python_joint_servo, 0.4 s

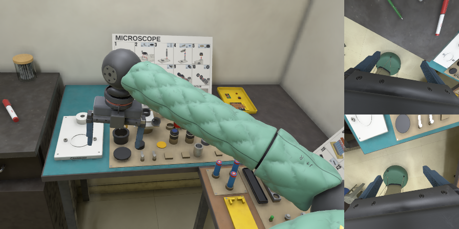R joints 90 58 -80 120 100 -94 51, 649 -242 185, -4 10 -99, 19 -97 -11, 110. L joints 90 53 -71 117 -82 106 -86, 671 237 254, 0 0 -100, 50 -87 0, 110. Torso joints 565. Camera 117 -381 680, 81 0 -59, 7 -99 10
right.servo_j([1.579, 1.016, -1.403, 2.097, 1.741, -1.643, 0.899])
right.gripper.move(0.110)
left.servo_j([1.568, 0.927, -1.248, 2.037, -1.434, 1.852, -1.495])
left.gripper.move(0.110)
torso.move(0.565)

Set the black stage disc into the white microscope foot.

right.servo_j([1.665, 0.949, -1.480, 2.093, 1.723, -1.655, 0.934])
left.servo_j([1.572, 0.926, -1.246, 2.035, -1.430, 1.855, -1.494])
torso.move(0.562)
